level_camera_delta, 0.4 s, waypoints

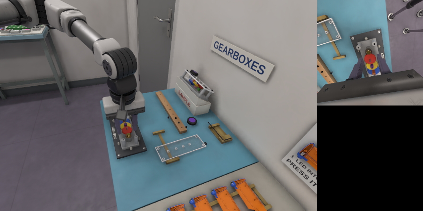R -83 393 362, 0 100 0, -94 0 -35, 39. Base. Camera 444, 3 63 78, 100 -5 0

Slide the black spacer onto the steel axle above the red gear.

R521470499500514500483 B500500500
